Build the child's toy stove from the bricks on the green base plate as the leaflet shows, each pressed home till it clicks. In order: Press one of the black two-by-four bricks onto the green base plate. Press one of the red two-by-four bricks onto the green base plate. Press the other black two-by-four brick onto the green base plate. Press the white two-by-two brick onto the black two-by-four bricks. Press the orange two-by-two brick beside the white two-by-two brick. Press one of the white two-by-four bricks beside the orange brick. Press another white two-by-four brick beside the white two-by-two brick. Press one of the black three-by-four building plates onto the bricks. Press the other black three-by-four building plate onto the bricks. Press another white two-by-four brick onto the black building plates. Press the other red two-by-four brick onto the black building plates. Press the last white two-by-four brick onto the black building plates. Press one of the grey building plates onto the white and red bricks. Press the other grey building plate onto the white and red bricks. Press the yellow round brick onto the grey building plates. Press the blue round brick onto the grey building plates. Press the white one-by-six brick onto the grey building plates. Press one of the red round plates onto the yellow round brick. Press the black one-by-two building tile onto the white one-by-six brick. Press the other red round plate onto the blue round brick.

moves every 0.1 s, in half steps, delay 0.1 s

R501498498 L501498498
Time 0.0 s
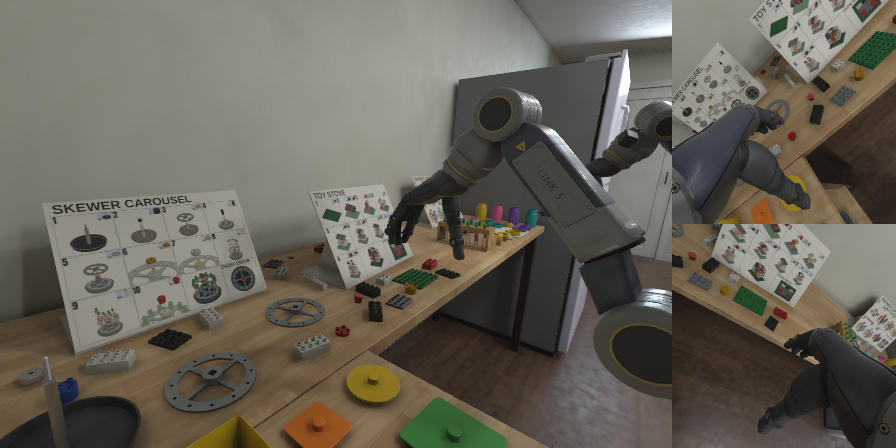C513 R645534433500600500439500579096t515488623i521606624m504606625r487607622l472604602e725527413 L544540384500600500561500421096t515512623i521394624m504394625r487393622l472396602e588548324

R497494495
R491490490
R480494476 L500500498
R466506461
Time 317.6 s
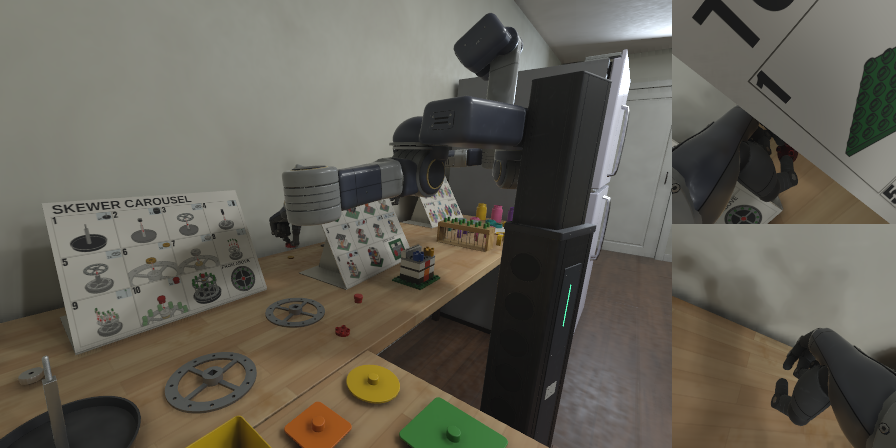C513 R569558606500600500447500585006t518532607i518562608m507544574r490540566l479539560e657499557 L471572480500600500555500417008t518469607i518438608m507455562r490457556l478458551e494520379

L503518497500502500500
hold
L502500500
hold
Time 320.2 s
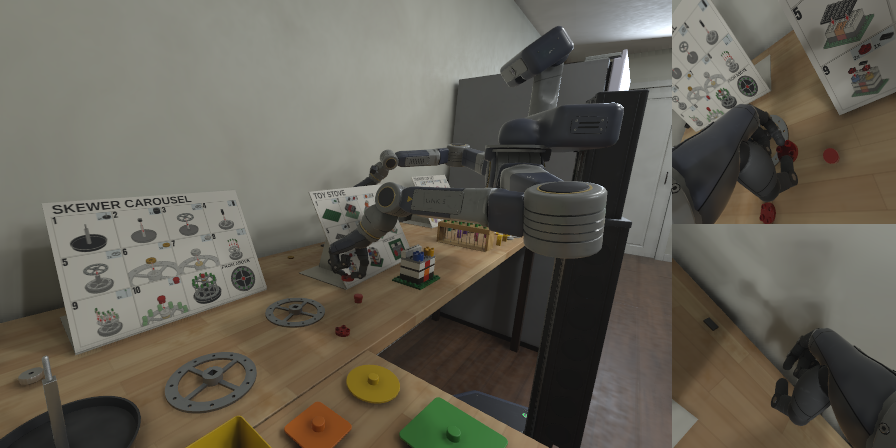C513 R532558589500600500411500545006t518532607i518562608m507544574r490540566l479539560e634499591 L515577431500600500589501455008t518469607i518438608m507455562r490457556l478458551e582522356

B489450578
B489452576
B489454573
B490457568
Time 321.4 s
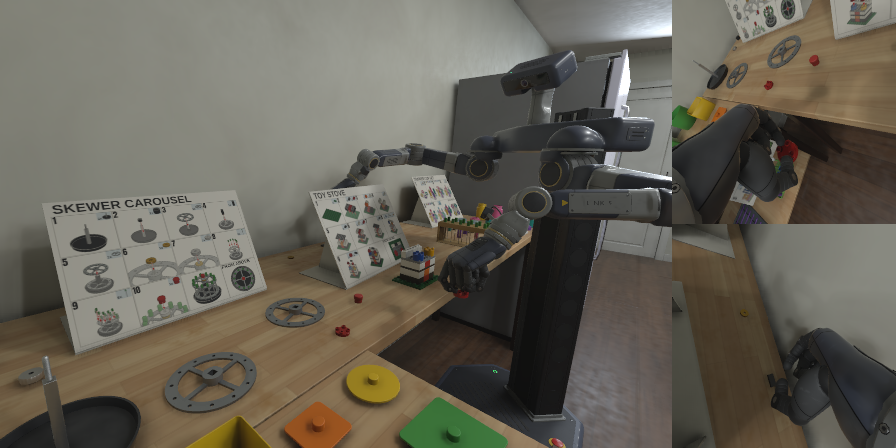C513 R509558557500600500400500493006t518532607i518562608m507544574r490540566l479539560e594499611 L575576412499600500600501507008t518469607i518438608m507455562r490457556l478458551e674522384

hold
hold
hold
R502498501
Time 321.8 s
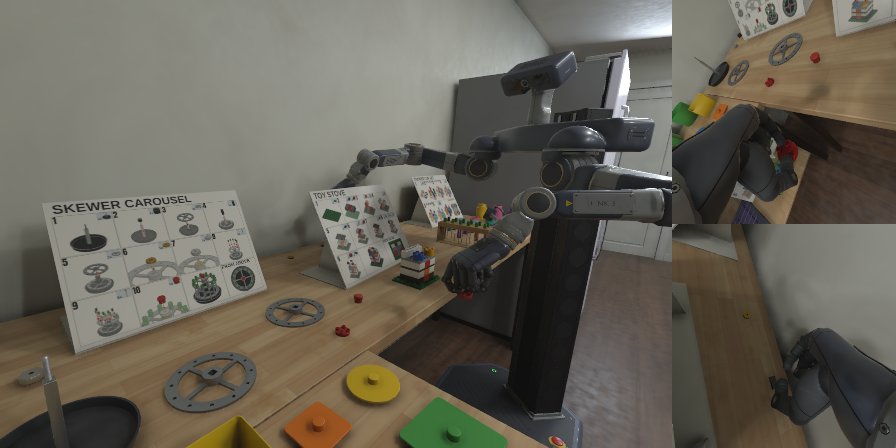C513 R508558555500600500400500492006t518532607i518562608m507544574r490540566l479539560e593499611 L576577411500600500600500508008t518469607i518438608m507455562r490457556l478458551e676522385

hold
hold
hold
hold
L501490504500504500500
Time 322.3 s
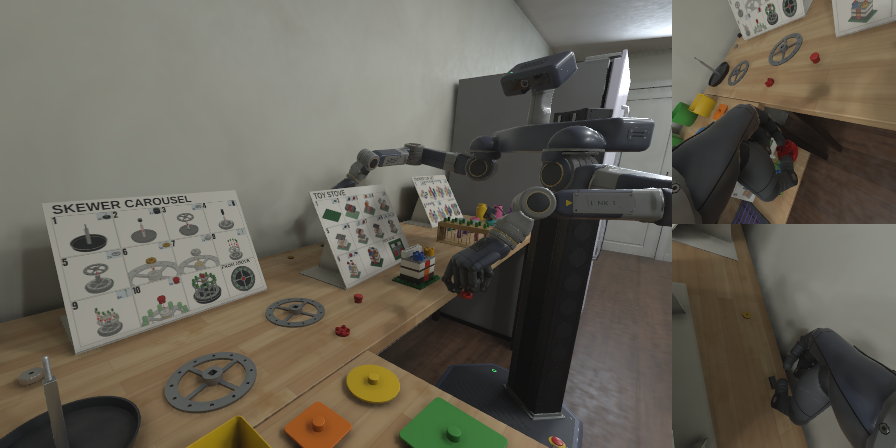C513 R508558556500600500400500492006t518532607i518562608m507544574r490540566l479539560e593499611 L576577412499600500600501508008t518469607i518438608m507455562r490457556l478458551e677522385

L502482510500510500500
L502482518500520500500
L502486524500528500500
L503488528500532502500
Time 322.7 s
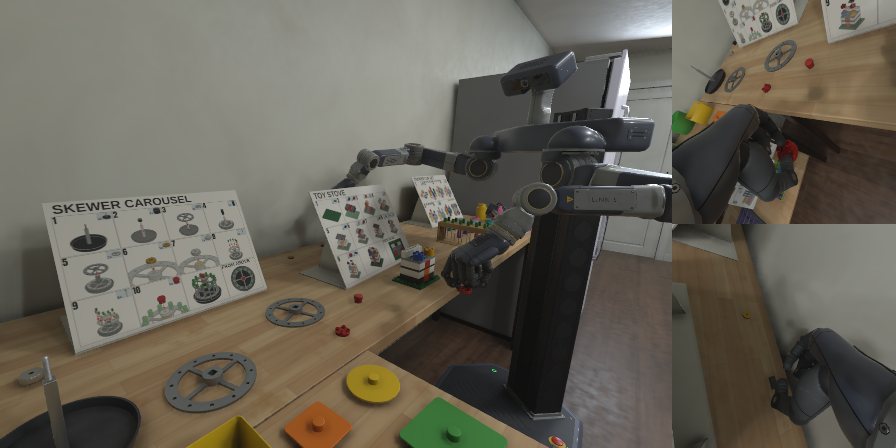C513 R508558556500600500400500492006t518532607i518562608m507544574r490540566l479539560e593499611 L576574414500600500600500500008t518469607i518438608m507455562r490457556l478458551e676520385

L503490530500536502500
L502492533500538500500
L502494534500536500500e480494494
L503494536502536500500e478500495
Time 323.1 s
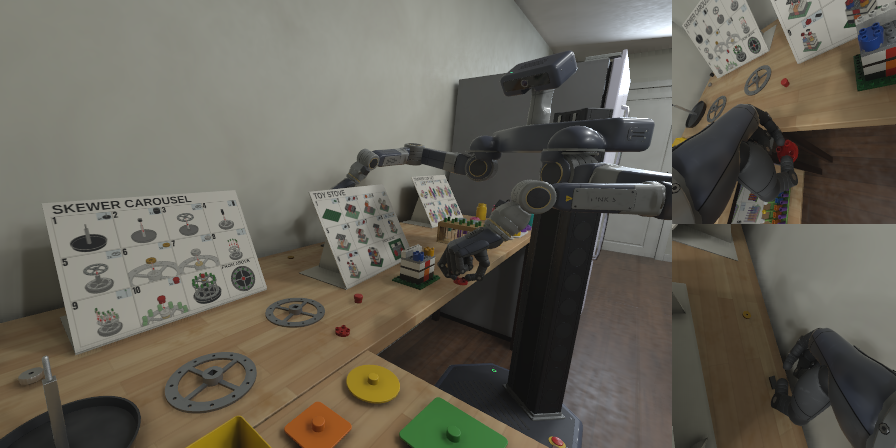C513 R508558556500600500400500492006t518532607i518562608m507544574r490540566l479539560e593499611 L576572420499600500596501473008t518469607i518438608m507455562r490457556l478458551e675519384

L503494536502538500500
L502494534500538500500
L503494536500536500500
L503494536502536500500t500491496
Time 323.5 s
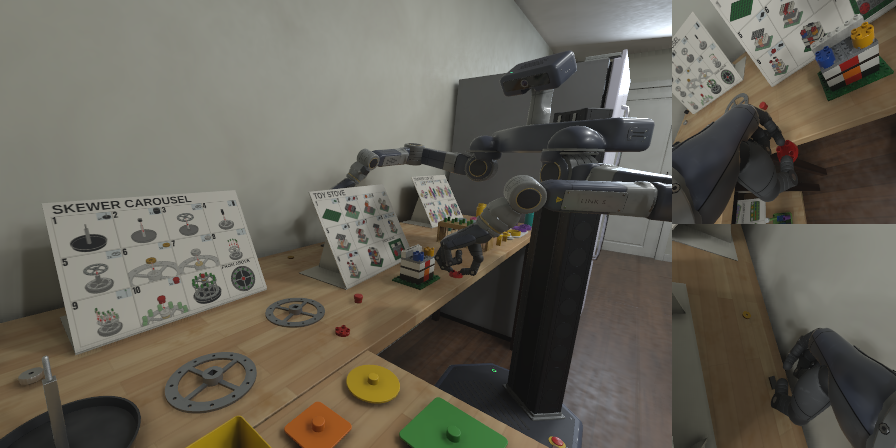C513 R508558556500600500400500492006t518532607i518562608m507544574r490540566l479539560e593499611 L577571428500600501584501446008t518469607i518438608m507455562r490457556l478458551e670520383

L503496536502536500500
L501496539500538500500e462504495
L501494539500538500500e456500496
L503494538500536500500e456502498
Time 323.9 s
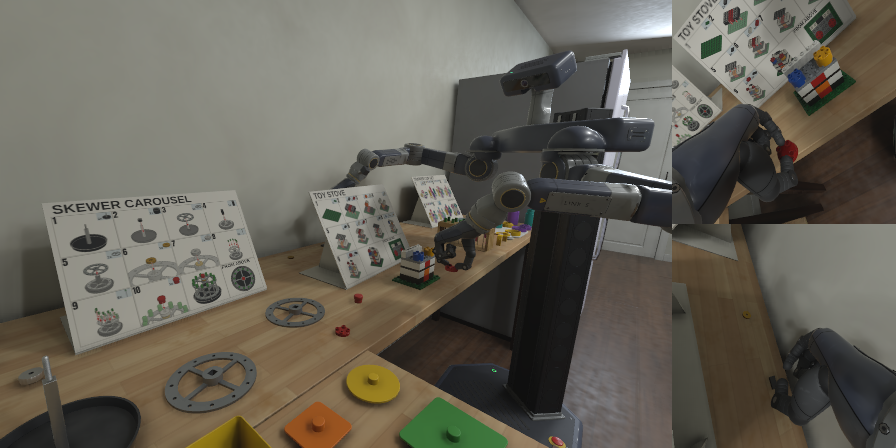C513 R508558556500600500400500492006t518532607i518562608m507544574r490540566l479539560e593499611 L577570436500600501566501425008t518469607i518438608m507455562r490457556l478458551e662522383

L503494538500536500500
L502494541502536500500
L502494541502536500500
L503494538500538500500
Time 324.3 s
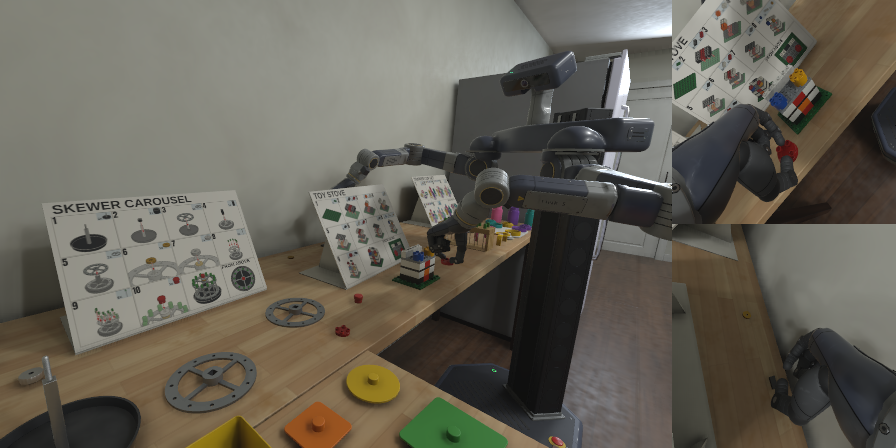C513 R508558556500600500400500492006t518532607i518562608m507544574r490540566l479539560e593499611 L577569445500600502542501409008t518469607i518438608m507455562r490457556l478458551e652523383

L503494538500538500500e446498507
L502494541500536500500e443496510
L502496541500536500500e440500514
L502494541500536500500e440498516
